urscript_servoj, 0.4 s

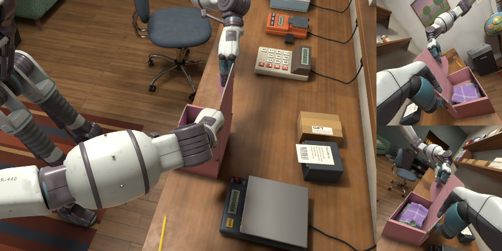R joints 94 55 -78 96 120 -51 -57, 712 -153 979, 4 26 -96, 14 95 27, 7, tips 20 38 153, 24 77 154, 9 55 81. L joints 77 51 -55 103 99 -55 -38, 695 112 981, 7 -26 -96, -25 93 -27, 5, tips 20 -39 153, 24 -74 154, 9 -55 83. Torso joints 477. Base. Camera 835 -764 1743, -19 63 -75, 96 29 0
servoj([1.6393, 0.9620, -1.3598, 1.6842, 2.1007, -0.8910, -0.9981]) # right
rq_move(240) # right
set_thumb([0.020, 0.038, 0.153]) # right
set_index([0.024, 0.077, 0.154]) # right
set_middle([0.009, 0.055, 0.081]) # right
servoj([1.3383, 0.8847, -0.9655, 1.8054, 1.7314, -0.9654, -0.6686]) # left
rq_move(244) # left
set_thumb([0.020, -0.039, 0.153]) # left
set_index([0.024, -0.074, 0.154]) # left
set_middle([0.009, -0.055, 0.083]) # left
set_torso([0.477])
set_base([0.000, 0.000, 0.0000])

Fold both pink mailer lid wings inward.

servoj([1.6387, 0.9612, -1.3607, 1.6869, 2.0950, -0.8859, -0.9980]) # right
rq_move(255) # right
set_thumb([0.023, 0.049, 0.151]) # right
set_index([0.025, 0.069, 0.152]) # right
set_middle([0.009, 0.055, 0.080]) # right
servoj([1.3376, 0.8851, -0.9654, 1.8105, 1.7249, -0.9621, -0.6749]) # left
rq_move(255) # left
set_thumb([0.023, -0.051, 0.151]) # left
set_index([0.025, -0.066, 0.152]) # left
set_middle([0.009, -0.055, 0.080]) # left
set_base([0.000, 0.000, 0.0001])
